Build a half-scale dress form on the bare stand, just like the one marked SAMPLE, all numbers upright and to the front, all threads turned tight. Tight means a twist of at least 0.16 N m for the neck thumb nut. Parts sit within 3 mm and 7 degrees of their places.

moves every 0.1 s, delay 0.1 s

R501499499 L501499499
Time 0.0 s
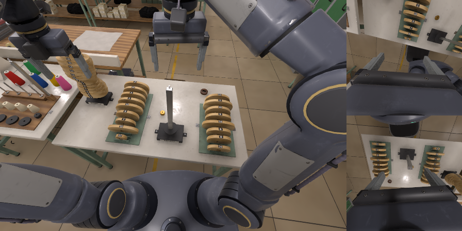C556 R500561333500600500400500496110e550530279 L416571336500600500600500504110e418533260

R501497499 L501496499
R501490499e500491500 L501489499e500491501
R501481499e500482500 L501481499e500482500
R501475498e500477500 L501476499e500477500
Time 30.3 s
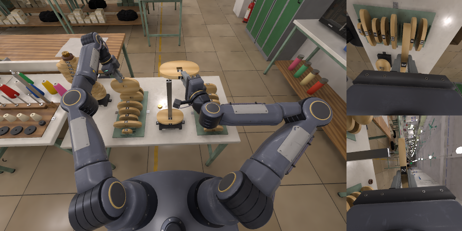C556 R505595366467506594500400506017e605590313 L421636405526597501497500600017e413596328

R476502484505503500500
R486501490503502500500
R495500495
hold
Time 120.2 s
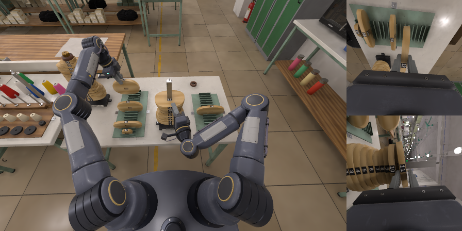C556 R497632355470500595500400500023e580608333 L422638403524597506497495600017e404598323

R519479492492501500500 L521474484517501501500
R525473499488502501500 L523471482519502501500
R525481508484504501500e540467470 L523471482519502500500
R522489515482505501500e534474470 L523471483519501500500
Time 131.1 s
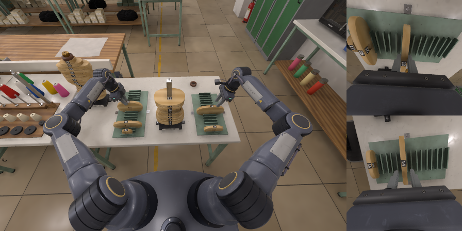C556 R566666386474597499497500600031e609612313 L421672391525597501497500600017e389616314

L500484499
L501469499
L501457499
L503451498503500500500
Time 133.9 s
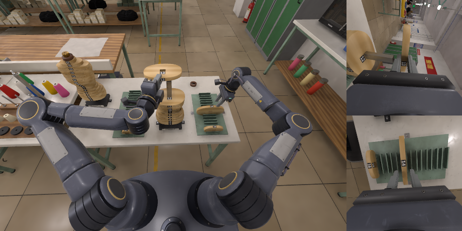C556 R565666386474597499497500600031e609612313 L485596363523506597498400506016e391589312

L513501490505500501500
L505500495502500500500
L501499498
hold
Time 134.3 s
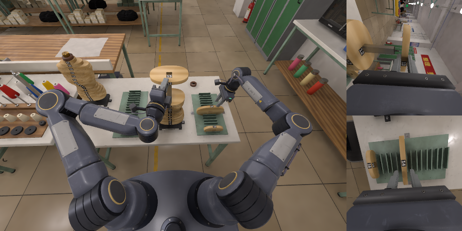C556 R566666386474597499497500600031e609612313 L490597359523500597500400500016e401589320

hold
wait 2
R498501499 L498503499
R496504499 L498507498
R494507499 L498511498
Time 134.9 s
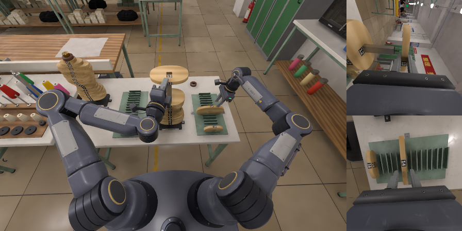C556 R565666386474597499497500600031e609612313 L490597359523500597500400500016e401590320

R494509499500499500500 L498513499
R494510498 L498518499
R495509499 L499523499
R496508499 L500531499
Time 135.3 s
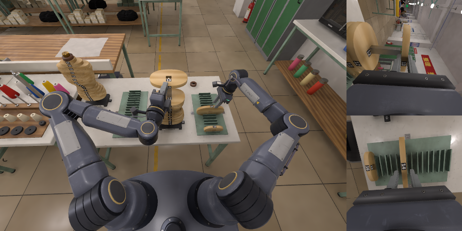C556 R563670386474597499496500600031e608614314 L489603359523500597500400500017e401593321

R497508499 L500539499e504529508
R497508499 L499538499e505530506
R498508499 L499532499e504525504
R498506499 L499521499
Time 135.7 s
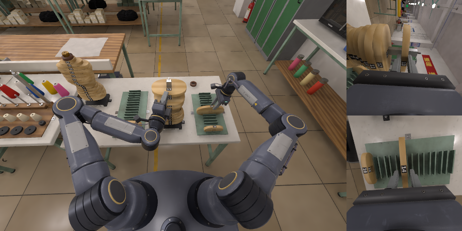C556 R562673385474597499496500600031e608616314 L489617359523500597500400500016e403603324

R498504499 L500511499
L500504499
hold
R500499499 L499499499
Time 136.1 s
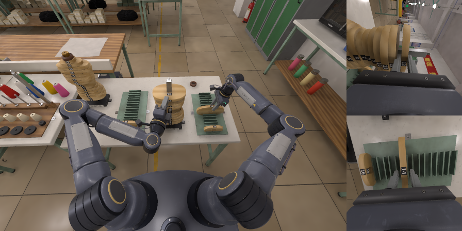C556 R561676385474597499496500600031e608617314 L489624359523500597500400500016e404608325

R500499499500500500469 L499499499500500500510
L499499499500500500506
hold
hold
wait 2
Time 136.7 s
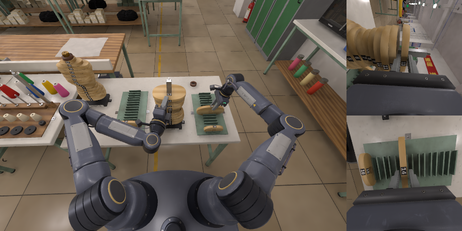C556 R561676385474597499496500600019e608617314 L489624359523500597500400500025e403607325

hold
hold
R499493499 L499500495
R499484499 L496499490
R499469499 L490494485498500500500
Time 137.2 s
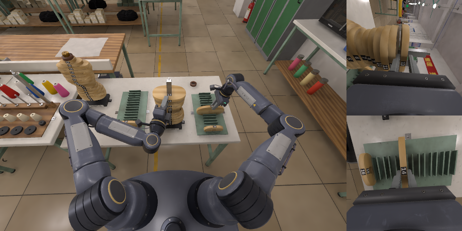C556 R561675385474597499496500600017e608617314 L489624359522500597500400500022e403607325

R499458498501500500500e501483501 L483490484495500500509
R495455498505500500500 L476485488490499499500
R491457497509500500500 L473487492485499499500
R486463496513500501500 L477497494483498499500e470482473
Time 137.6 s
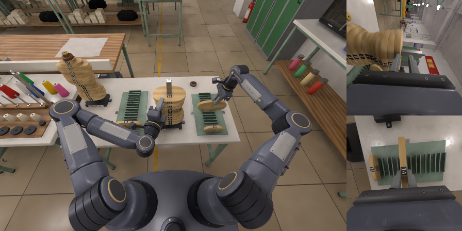C556 R561660385474597502496497600017e609610313 L483621354522508597499400508022e397603320

R482467495517500501500 L482508494482497499500e480493481
R481470495519500501500 L487515494481497498500e487497486
R481470495520500501500 L487517493480497498500e488497486
R481470494520500501500 L487517493480496498500
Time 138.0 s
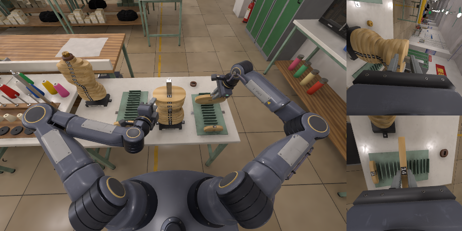C556 R554646384474594523496475597017e614604307 L475623352519532593497406533031e387597311

R481469494520500501500 L487517493481496499500
R481469494519500501500e508496487 L488517492481497499500
R481469494520500502500e506495488 L487517493481497498500
R481469494520500501500e505495490 L483517495481497498500
